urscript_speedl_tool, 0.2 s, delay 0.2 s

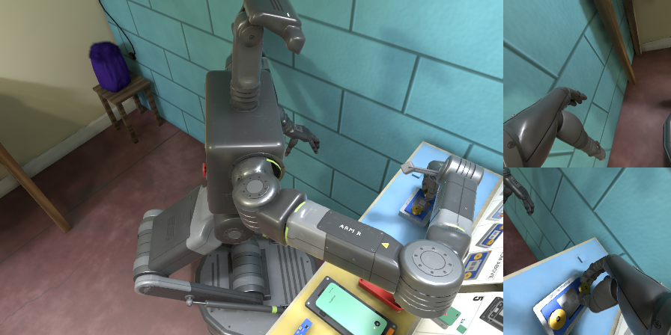R 408 843 614, -1 100 0, 31 0 95, 17, tips 14 29 124, 24 59 125, 7 62 125, -10 40 65, -21 39 59. L 103 1078 1009, 0 100 0, -100 0 -9, 96, tips 15 12 123, 21 -106 124, 4 -106 125, -13 -107 122, -28 -104 102. Base. Camera 1688, -7 75 66, 100 9 0

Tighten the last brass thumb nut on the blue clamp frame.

speedl(in_tool([0.005, 0.003, -0.005, 0.02, 0.02, 1.15]), a=5) # right
rq_move(255) # right
set_thumb([0.004, -0.007, 0.003]) # right
set_index([-0.001, 0.002, 0.003]) # right
set_middle([-0.001, -0.003, 0.000]) # right
set_ring([0.000, 0.003, -0.009]) # right
set_little([0.000, 0.005, -0.004]) # right
speedl(in_tool([0.000, 0.000, 0.000, 0.00, 0.00, 0.00]), a=5) # left
rq_move(0) # left
set_thumb([0.000, 0.000, 0.000]) # left
set_index([0.000, 0.000, 0.000]) # left
set_middle([0.000, 0.000, 0.000]) # left
set_ring([0.000, 0.000, 0.000]) # left
set_little([0.000, 0.000, 0.000]) # left
set_base([0.000, 0.000, 0.00])
